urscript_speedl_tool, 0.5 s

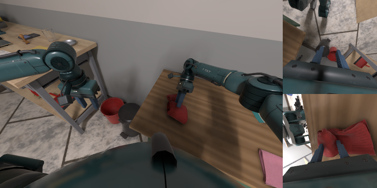R 196 456 349, -28 75 -59, 11 64 76, 42. L -206 345 257, 0 100 0, -99 0 12, 40. Base. Camera 1293, 0 73 68, 100 0 0

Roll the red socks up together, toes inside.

speedl(in_tool([0.011, -0.065, -0.074, -0.53, 0.00, -0.11]), a=5) # right
rq_move(157) # right
speedl(in_tool([0.000, 0.000, 0.000, 0.00, 0.00, 0.00]), a=5) # left
rq_move(162) # left
set_base([0.000, 0.000, 0.000])
